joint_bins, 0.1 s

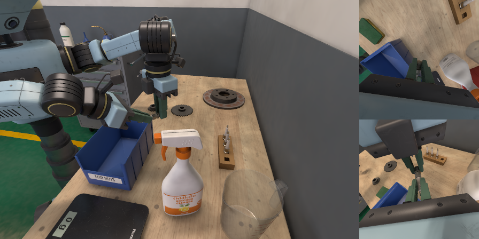R joints 97 -11 -92 58 -55 41 -33, 462 289 200, -1 82 -58, 100 0 0, 9. L joints 121 55 -110 92 108 -95 -54, 461 340 200, 0 0 -100, 100 1 0, 13. Torso joints 274. Camera 866 133 489, -68 46 -57, 56 83 0

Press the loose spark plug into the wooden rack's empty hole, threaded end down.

128 128 128 128 128 128 128 0 128 128 128 128 128 128 126 83 128
